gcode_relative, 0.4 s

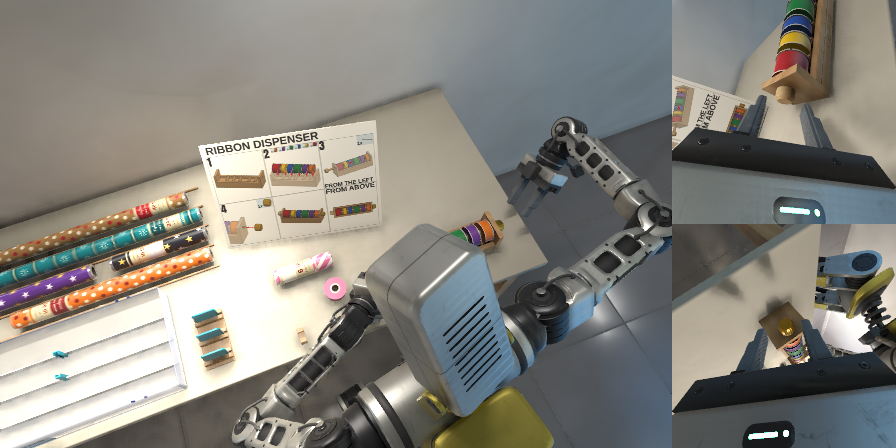R 289 -459 95, -24 63 -74, -88 18 43, 48. L 328 -88 69, 41 -84 -36, -53 10 -84, 48. Base. Camera 33 197 1145, 40 -21 -90, -53 -85 -4

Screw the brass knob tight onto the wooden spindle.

T1 G91 G1 X0.0 Y-3.0 Z2.5 A-0.3 B-1.5 C0.0 S47.9
T2 G91 G1 X-6.8 Y27.1 Z15.4 A1.7 B9.3 C0.2 S48.2
